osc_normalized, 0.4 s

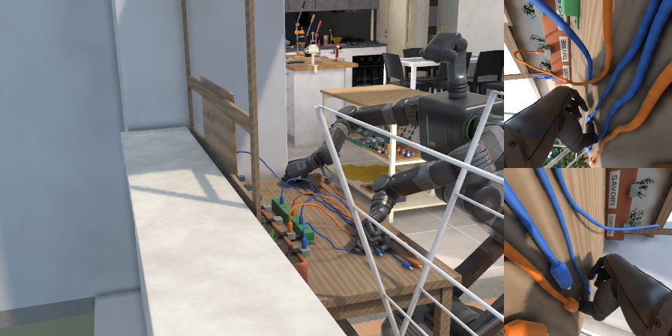R 501 -408 4, -1 -74 -67, 100 -1 0, 12, tips 18 28 106, 18 66 108, 6 43 74, -10 40 66, -22 39 59. L 494 333 5, -3 75 -66, -100 -4 1, 11, tips 17 -28 106, 18 -65 108, 6 -44 74, -10 -40 66, -21 -39 59. Base. Camera 1185 1647 685, -23 -93 -27, -97 25 -4

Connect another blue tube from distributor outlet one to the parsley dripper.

[0.003, 0.000, -0.020, 0.000, 0.000, 0.000, 0.75, 0.000, 0.000, 0.000, 0.000, 0.000, 0.000, 0.000, 0.000, 0.000, 0.000, 0.000, 0.000, 0.000, 0.000, 0.000, 0.006, 0.000, -0.024, 0.000, 0.000, 0.000, 0.76, 0.000, 0.000, 0.000, 0.000, 0.000, 0.000, 0.000, 0.000, 0.000, 0.000, 0.000, 0.000, 0.000, 0.000, 0.000, 0.000, 0.000, 0.000]
